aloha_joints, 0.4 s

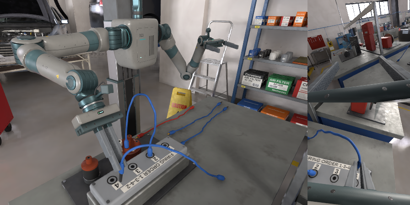R joints 89 90 -97 95 75 -43 14, 606 -695 198, 64 -10 -76, -6 -99 8, 10. L joints 13 31 19 144 -118 67 -4, 552 268 380, 85 -52 -7, -52 -85 -10, 128. Torso joints 734. Base. Camera 913 -937 573, -55 71 -44, 79 62 1
[0.219, 0.545, 0.339, 2.514, -2.067, 1.177, -0.077, 1.00, 1.553, 1.567, -1.695, 1.665, 1.313, -0.752, 0.247, 0.08, 0.734, 0.000, 0.000, 0.000]

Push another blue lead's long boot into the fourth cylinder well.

[0.230, 0.548, 0.335, 2.512, -2.069, 1.183, -0.069, 1.00, 1.518, 1.711, -1.729, 1.798, 1.244, -0.608, 0.398, 0.00, 0.731, 0.000, 0.000, 0.000]
